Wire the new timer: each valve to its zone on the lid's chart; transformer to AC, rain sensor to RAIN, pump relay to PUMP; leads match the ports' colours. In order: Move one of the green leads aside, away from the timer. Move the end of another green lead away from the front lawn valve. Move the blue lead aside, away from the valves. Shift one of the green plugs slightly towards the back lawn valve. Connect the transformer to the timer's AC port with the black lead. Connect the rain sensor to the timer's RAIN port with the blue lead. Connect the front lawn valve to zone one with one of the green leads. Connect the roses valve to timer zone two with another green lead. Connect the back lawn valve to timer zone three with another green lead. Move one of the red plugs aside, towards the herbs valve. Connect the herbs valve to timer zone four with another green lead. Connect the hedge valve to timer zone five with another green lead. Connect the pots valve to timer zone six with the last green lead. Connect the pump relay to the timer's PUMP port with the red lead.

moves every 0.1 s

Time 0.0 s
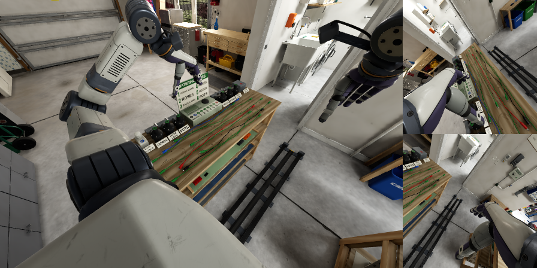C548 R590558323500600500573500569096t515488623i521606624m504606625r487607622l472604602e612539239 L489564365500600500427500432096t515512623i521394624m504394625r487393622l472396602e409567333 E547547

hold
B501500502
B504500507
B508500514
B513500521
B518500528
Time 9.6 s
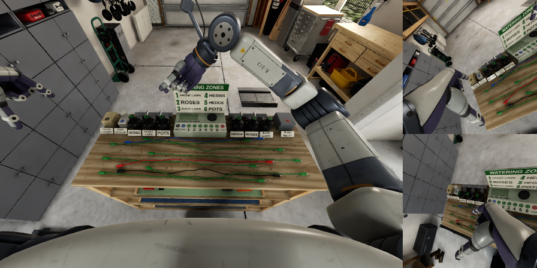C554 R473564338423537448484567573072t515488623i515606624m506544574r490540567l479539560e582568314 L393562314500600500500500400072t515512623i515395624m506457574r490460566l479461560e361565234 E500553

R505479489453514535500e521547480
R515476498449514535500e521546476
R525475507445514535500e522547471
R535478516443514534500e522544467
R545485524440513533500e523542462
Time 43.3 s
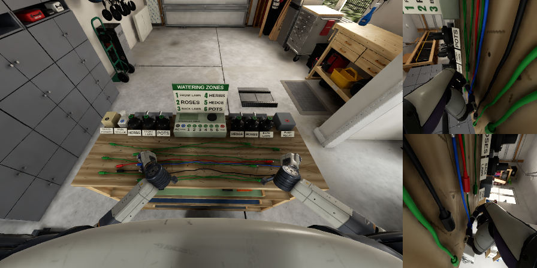C554 R617659314579561498502500600002t518535606i520559609m507545562r490543556l478542550e625605226 L426659318421561502498500400003t519467608i518444609m507455561r490456555l478458550e410630230 E500553

R500514496 L500513497
L500507498
R500503499t503516491i502484490 Lt500483490i504519488m500500501
Rt503519488i503481487 Lt501480487i505522484r499501500
Rt504522486i504478485 Lt502477485i506525481
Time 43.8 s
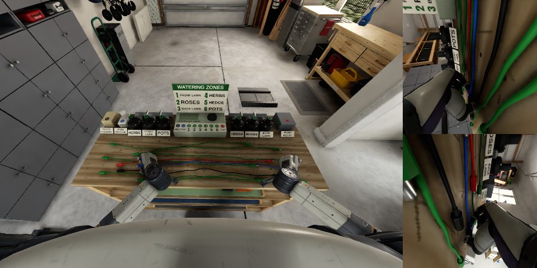C553 R617662314579561499501499600002t517535606i518559608m507545562r490543556l478542550e624606225 L426661318421561502498501400003t518467607i518443610m507455562r490457555l478458550e410630229 E500553

Rt504525483i505476483 Lt503475482i507527478
Rt504526481i506475481 Lt503473481i507528477
Rt504527480i506474479 Lt503472479i507529475
Rt504524484i505477484 Lt504471478i508530474
Rt502510495i502490495 Lt502477484i506524481m500501502r500501502l501501502
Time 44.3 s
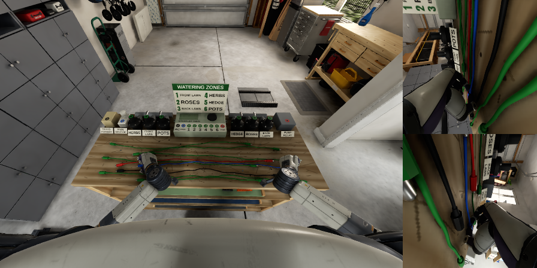C553 R617662314579561499501499600002t518535607i518559609m507545562r490543556l478542550e624606225 L426661318421561502498501400002t519467607i518443610m507455562r489457555l478458550e410630229 E500553

Rt500499500i500501500 Lt500490493i502509492m500501506r501502506
Rt500497500i500503500 Lt499502499i500495497m500502508l501503506
Rt500495500i499505500 Lt499505500i499492498m500501508r500501508l501502505
Rt500494501i499506500m500499505r500499502l500500503 L500502500499500500500t499506501i499492499m500500504r500501505
Rt500494501i499506500m500498507r500498506l500499503 Lt499505500i499493500m500500502r500501504l500500502
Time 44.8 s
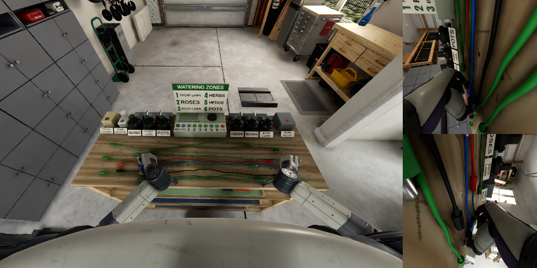C553 R617662314579561499501500600008t517530606i518564608m507544565r490542557l478541552e624605225 L426662317421561502498500400009t517470606i518435607m507457572r490460565l479461557e410630229 E500553

Rt500495500m500498508r500499505l501498506 Lt500503500m499499503l500500502
Rt501496500m500500506r500499503l500499503 Lr500500501
Rt501499500m500501505r500499506l501499506 Lt501501500i500499501l500500502
Rt501505499i501496498m500501502r500499504l501499503 Li500500501
Rt502512496i502490495m500500498r500500501l501500500 Li500501501
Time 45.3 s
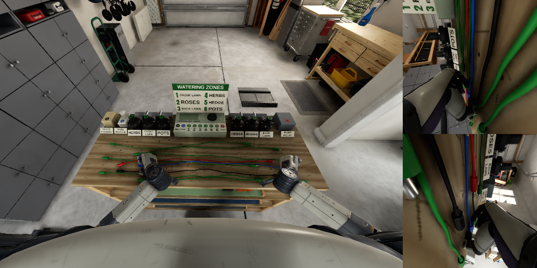C553 R617662314579561499501500600010t517529606i518564607m507544573r490540565l479539559e624605225 L426662317421561502498500400013t517472606i517433608m506456574r490460566l479461559e410630229 E500553

Rt502517493i503484492r500500497 Lt501500501
Ri502488495m500500497l501500497 Li500502501
Rt501508497i501493498m500500497r500500497l501500498 Lt501499500
Rt501503499i500497500m500500497r500500497l500500498 Lt501499500i500502500
Rt500498501i499501501m500500497l500500498 Lt501498500i500502499
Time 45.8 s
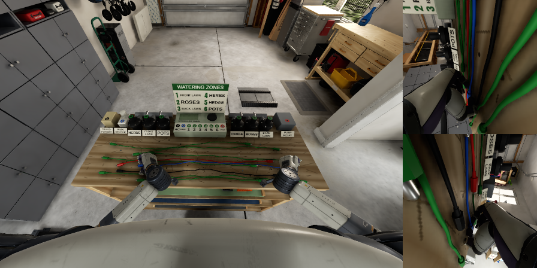C554 R617662314579562499501500600002t517535605i518560606m507543568r490540560l479540555e624606225 L426662317421561502498500400012t517472606i517434608m506456574r490460566l479461560e410630229 E500553

R501500500t500497501i499502501m500500497r500501497l500500498 L499500500i500503499
R500492501t500498501i500500501r500501498l500501498 L499493500
R499482503i500501501m500501500r500502500l500501500 L498483500t501499500
R497470508500502500500t500497501i499503501m500500506r500499505l500499504 L495472500i500501500
R494463513500504500500l500499504 L492466499i500499500
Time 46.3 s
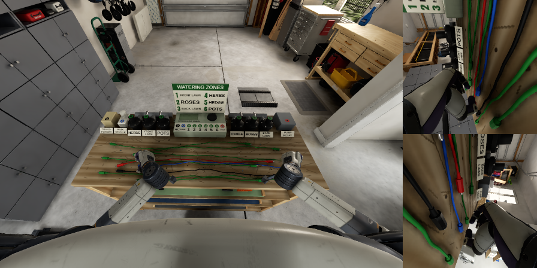C554 R616653316579562498503500600007t517531606i518563607m507544569r490540561l478539556e625604226 L425654317421561502498500400009t518470607i518436608m506456574r490460566l479461560e409630229 E500553

R490462523500506500500m500500506r500499503 L484463497t499500500e484492503
R486466533500507500500i500501500m500500504r500500502l500500502 L476462495e477487500
R482478541500508499500r500500502 L467467494
R480490544500508499500l501500502 L462474493i500501500
R481505540500506500500r500500502 L461482493
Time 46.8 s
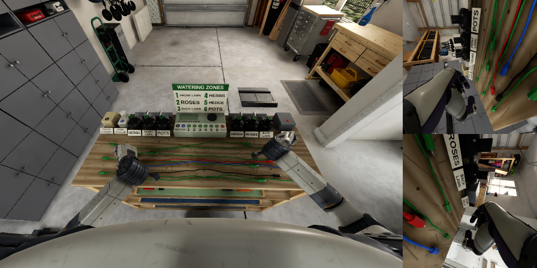C554 R608642334578561487516500599009t517530606i518565608m507543574r490540565l479539559e614615245 L410637314421562502498500400010t517470607i518435608m506456575r490460566l479461560e398623227 E500553

R486517532500505500500 L464488493
R491524520500504500500 L470493494
R496523509 L477496495
R499515502 L487498497
R500507500
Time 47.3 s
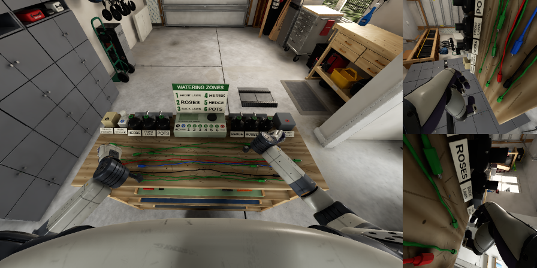C554 R605651341577561484520500598009t517530606i518565608m507543574r490540566l479539559e604621254 L398635312421561502498500400010t517470607i518435608m506456575r490460566l479461560e387614221 E500553

hold
hold
R501508500
R501515500e500501499
R500519500e499501499
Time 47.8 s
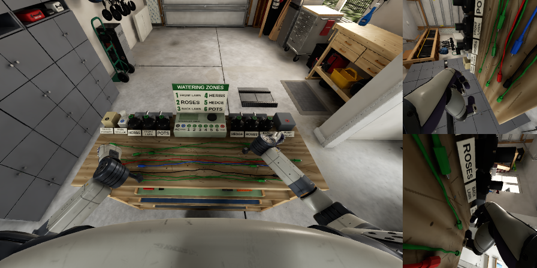C554 R605655341577561484520500598009t517530606i518565608m507543574r490540566l479539559e604621253 L398635312421561502498500400010t517470607i518435608m506456575r490460566l479461560e387614221 E500553

R500517500
R500515500
R500512500
R500509500
R500508500t500505500i500495500
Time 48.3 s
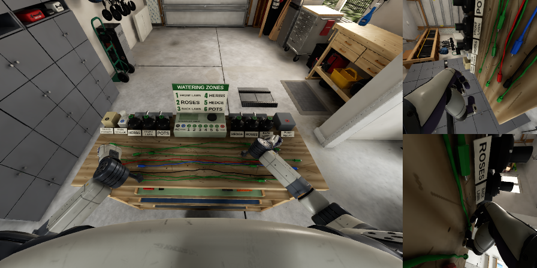C554 R605661341577561484520500598009t517530606i518565608m507543574r490540566l479539559e603622253 L398635312421561502498500400010t517470607i518435608m506456575r490460566l479461560e387614221 E500553

R500507500
R500506500i501495500
Ri501495500
Ri501495500
Rt501501500i501494500
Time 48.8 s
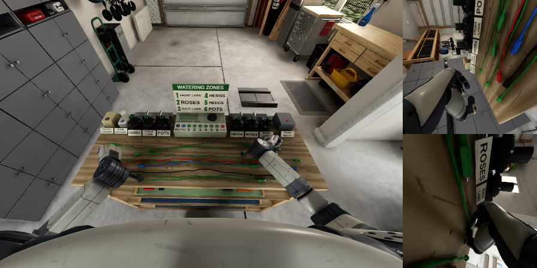C553 R605662342577561485520499598003t517534606i518561608m507543574r490540566l479539559e603623253 L398635312421561502498500400010t517470607i518435608m506456575r490460566l479461560e388614221 E500553

Rt501497500i501497500
Rt502509495i502489494m500500498r500500499l500500499
R500507497t503521487i505479486m500500497r500500497l500500497
Rt505528480i507474478m500500497
Ri506474479m500500497r500500497
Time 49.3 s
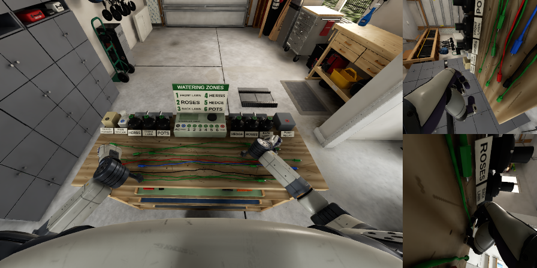C553 R605662342577562485520499598001t517535605i518560608m507543572r490540563l479539557e603623253 L398635312421561502498500400010t517470607i518435608m506456575r490460566l479461560e388614221 E500553

Ri507473478m500500497r500500497l501501498
Rm500500497l501501498
R500505498i507472478m500500497r500500497l501501498
R499497498499499499500m500500497r500500497l500500498
R497487498
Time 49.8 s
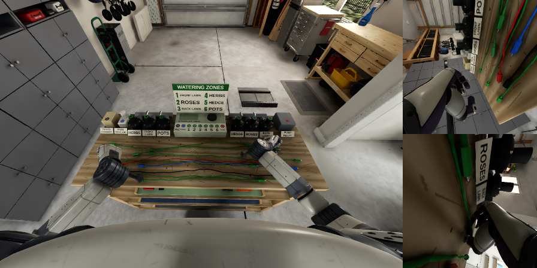C554 R605661341578561485520499598001t519536606i518561608m507543567r491540559l479540553e603623252 L398635312421561502498500400010t517470607i518435608m506456575r490460566l479461560e387614221 E500553

R495473499499497497500t504526480m500500497r500501498l500500498
R493462500499496496500t502523483i506474481m500500497r499501498l500501498
R491456501499495495500t501519486i505477485r499501497
R490453504499494495500t500515490i504481489m500500497l500501498
R487453507499493495500t500512492i503485491m500501498r500501498e507490516
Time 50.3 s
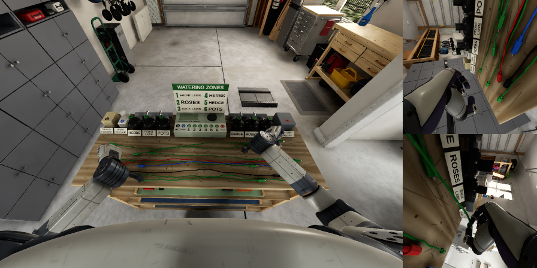C554 R600640342583555491511500599001t519535606i518560608m507544562r490541556l478541551e606620255 L398635312421561502498500400010t517470607i518435608m506456575r490460566l479461560e387614221 E500553

R486453510499493494500r500502499l500501499
R485455513500493494500m500502500r500502500
R484457517500492494500
R482460523500492494500
R482463528500492495500
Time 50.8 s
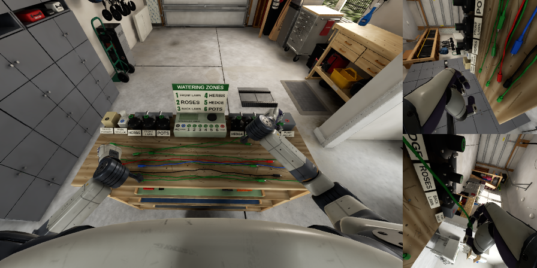C554 R592618351589546503497500600002t518535606i518559608m507546562r490543555l478542550e605615267 L398634312421561502498500400010t517470607i518435608m506456575r490460566l479461560e387614221 E500553

R481468533500492496500
R482472535500492497500
R483475535500492497500
R485478533501493497500t500515492i503485491m500499501l500500501
R487483528501494498500
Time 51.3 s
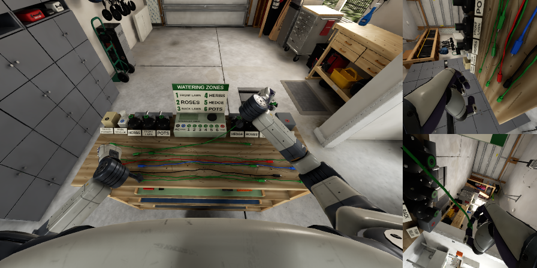C554 R584604369590541514484500599002t518535606i518559608m507545562r490543556l478542551e598611282 L398635312421561502498500400010t517470607i518435608m506456575r490460566l479461560e387614221 E500553

R489487523501495499500t501513493i503486492e493490516
R494493513
R498497504500499500500i503486491
hold
hold
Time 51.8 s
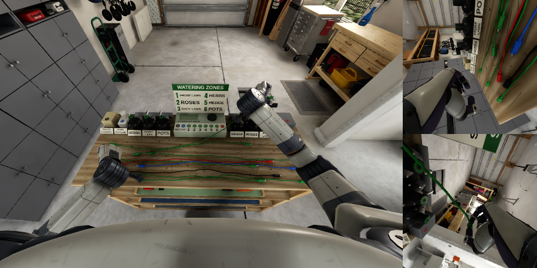C554 R581602374590541517481500598002t518535606i519559608m507545563r490543556l478542551e596608286 L398635312421561502498500400010t517470607i518435608m506456575r490460566l479461560e387614221 E500553

hold
hold
hold
hold
hold
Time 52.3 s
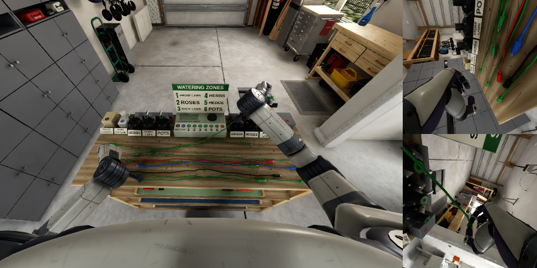C554 R581602373590541517481500598002t518535606i519559608m507545563r490543556l478542551e596608286 L398635312421561502498500400010t517470607i518435608m506456575r490460566l479461560e387614221 E500553

R505510502500500501500
R510520503500500502500
R516530502499500503500
R518535499499500503500
R519538493499502504500
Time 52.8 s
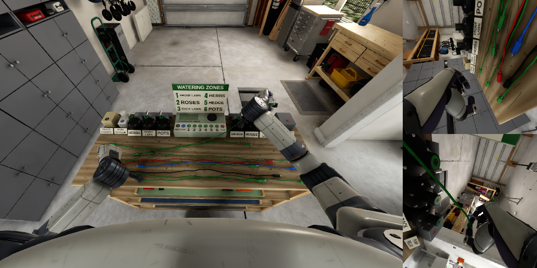C554 R588615374588544517481500598002t518535606i519559608m507545563r490543556l478542551e599611281 L398635312421561502498500400010t517470607i518435608m506456575r490460566l479461560e387614221 E500553

R518538486500504505500
R517537478500507506500
R515535474499509506500
R514534473499510506500e505509479
R512536474500509506500e505509479
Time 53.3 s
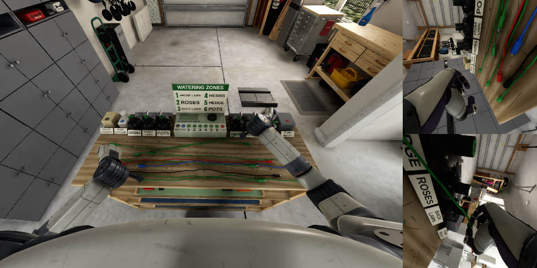C554 R596633362584553504495500600002t518535606i519559608m507545563r490543556l478542551e602616269 L398635312421561502498500400010t517470607i518435608m506456575r490460566l479461560e387614221 E500553

R511537475500509506500e503509479
R510539476500509507500
R509538479500509506500
R507538482500509504500
R506534487500507502500
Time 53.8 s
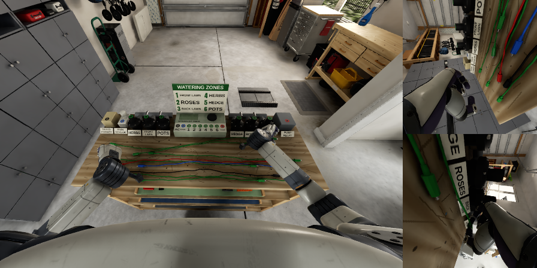C554 R600653350579561492511500599002t518535606i519559608m507545563r490543556l478542551e602621259 L398635312421561502498500400010t517470607i518435608m506456575r490460566l479461560e387614221 E500553

R505530490500505501500
R503523493500504500500
R502516495
R501509498
hold
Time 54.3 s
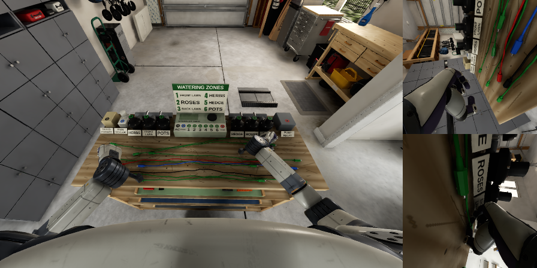C553 R602662348578561488515499599002t518535606i519559608m507545563r490543556l478542551e600623257 L398635312421561502498500400010t517470607i518435608m506456575r490460566l479461560e387614221 E500553

Rt502516491i502483490
Rt502519489i503481487
Rt502516491i502484490
Rt501506497i500494497
Rt500499500i500501500
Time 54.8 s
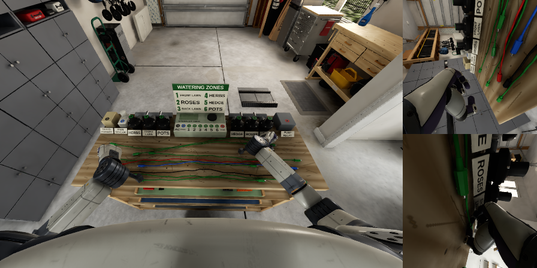C553 R602662348578561489515499599002t518535606i519559608m507545563r490543556l478542551e600623257 L398635312421561502498500400010t517470607i518435608m506456575r490460566l479461560e387614221 E500553

Rt500496500i500503500
Rt500495502i500505500
Rt500496501
R500502500t500498500i500504501
Rt501498499i500503501
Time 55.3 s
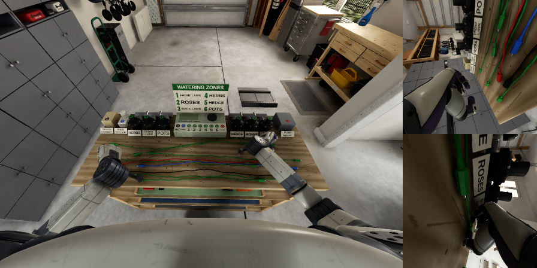C554 R602662348578561488515499599008t517530606i519563607m507545563r490543556l478542551e600623257 L398635312421561502498500400010t517470607i518435608m506456575r490460566l479461560e387614221 E500553

Ri500503501
Rt500499500i500503502
Ri500503502
hold
Rt500501500i500503502
R500500500
R500492499i500504502 L503503501
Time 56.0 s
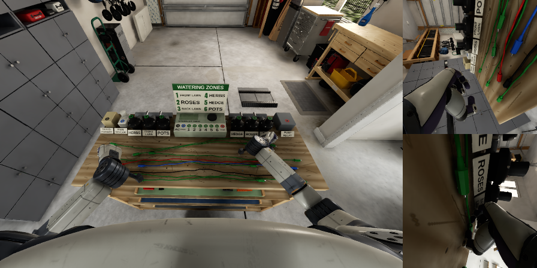C553 R602662347578561488515499599009t518530606i519564608m507545563r490543556l478542551e600623256 L398635312421561502498500400010t517470607i518435608m506456575r490460566l479461560e387614221 E500553

R500482497 L507507500
R499471490i499500500m500499503r500499502l501499502e512493497 L509510499
R496465481500498500500t500499501i499498499m500499507r500499504l500499502 L510511499
R493465469500497500500m500498507r500497505l501498505 L512513499
R492469460500496500500m499500506r500499506l500499503 L514514499e509508502
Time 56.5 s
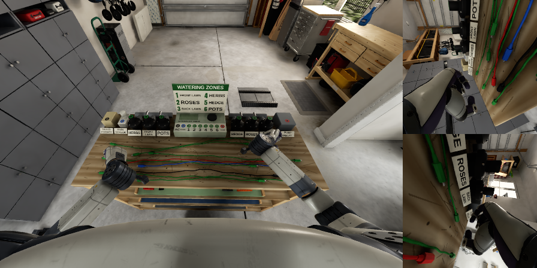C554 R600648340578562490513499599010t518530606i518565608m507543569r490541559l478541553e606621252 L403640311421561502498500400010t517470607i518435608m506456575r490460566l479461560e391617221 E500553

R491477454499496500500m499500505l501499505 L514515499e509508502
R490485451499496500500r500500504l501499504 L514515499
R489495449499496500500 L514514499
R490502450500497500500r500500502 L512513499
R491512457500497500500r500500501l500500501 L511512499
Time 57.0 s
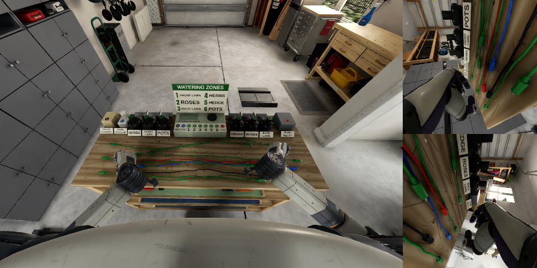C554 R595641318579562496506500600010t518529607i518565608m506543574r490540565l479539559e615616235 L409646311421561502498500400010t517470607i518435608m506456575r490460566l479461560e396621221 E500553

R493519465500497500500e508491475 L510510499
R496523478 L508509500
R498522489 L507507500
R499515496 L504504500
R499506499499500500500
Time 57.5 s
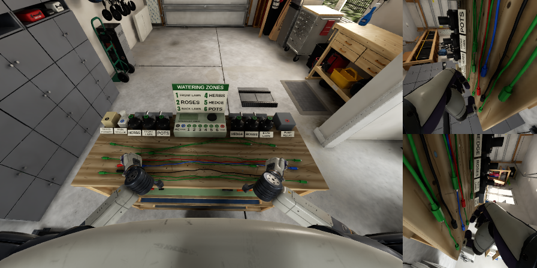C554 R593651305579562499502499600010t518529607i518565608m506543574r490540566l479539560e616614226 L414651311421561502498500400010t517470607i518435608m506456575r490460566l479461560e400624221 E500553

hold
hold
R500507500
R500515500
R500519500
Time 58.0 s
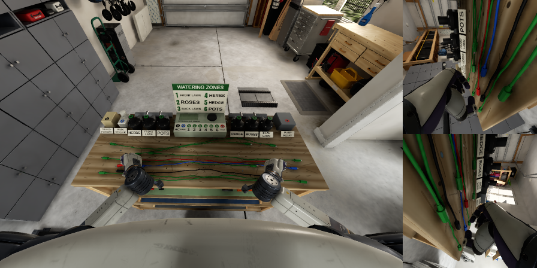C554 R593653305579562498502500600010t518529607i518565608m506543574r490540566l479539560e615615226 L414651311421561502498500400010t517470607i518435608m506456575r490460566l479461560e400624221 E500553

R500517500
R500514500
R500511501
R500506503
R500503505
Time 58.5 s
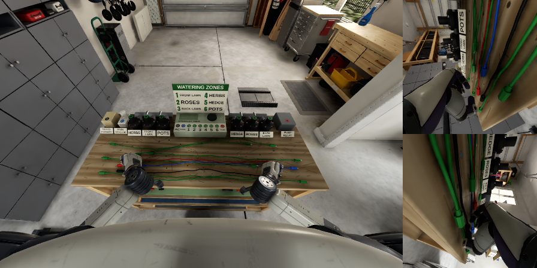C554 R593661305579562498502500600010t518529607i518565608m506543574r490540566l479539560e614616225 L414651311421561502498500400010t517470607i518435608m506456575r490460566l479461560e400624221 E500553

R500501508
R500501509
R501502507
R501504504t500505500i500494500
R500505500
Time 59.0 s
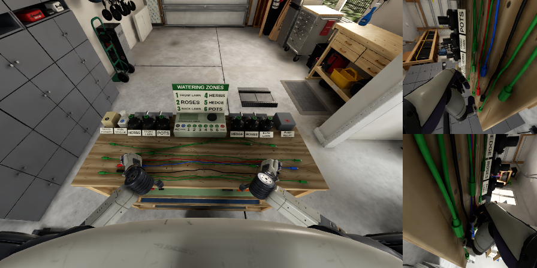C554 R593662309579562498502500600008t518530607i518564608m506543574r490540566l479539560e613618227 L414651311421561502498500400010t517470607i518435608m506456575r490460566l479461560e400624221 E500553

R500506497i500494500
R500506496i501494499
hold
Rt500502500i501493499
L501500500
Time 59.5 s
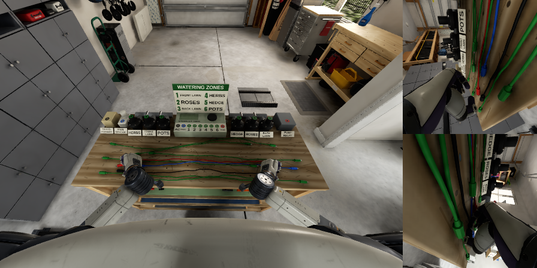C554 R593662309579562499502498600003t517534607i518562609m506543574r490540566l479539560e613618227 L414651311421561502498500400010t517470607i518435608m506456575r490460566l479461560e400624221 E500553

Rt501498500i501493499
Rt501504497i501492496l500500499
Rt502516490i504481488m500501498r500500498l500500498
Rt504526482i507474479m500500497r500500497l501500497
Rt504527480i507472477m500500497r500500497
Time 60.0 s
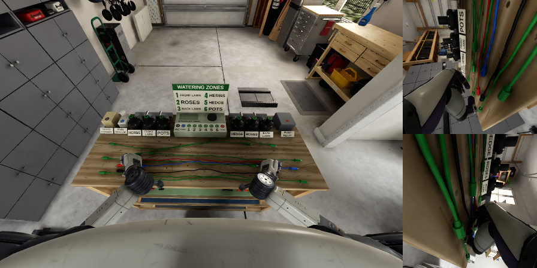C554 R593662309579562499502498600001t518536605i518560608m506544572r490540564l479539558e612618227 L414651311421561502498500400010t517470607i518435608m506456575r490460566l479461560e400624221 E500553

Rm500500497r500500497l501501497
Rm500500497r500500497
Rm500500497r500500497l500500498
Rt504526480m500500497r500500497l500500498
R501504498
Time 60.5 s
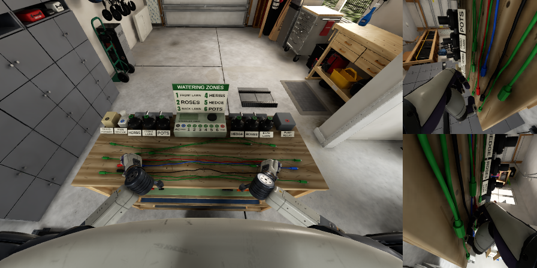C553 R593662309579562499502499600000t517537605i518562608m506543567r490540560l479540554e613618227 L414651311421561502498500400010t517470607i518435608m506456575r490460566l479461560e400624221 E500553

R502497498i507470477m500500497r500501497l500501498
R506491498
R511485499m500501498l500501498e513488501
R515485499t504522484i506473481m500501498r499501498
R519489500500500499500t503519488i505476485m501501497r499501498l500501498
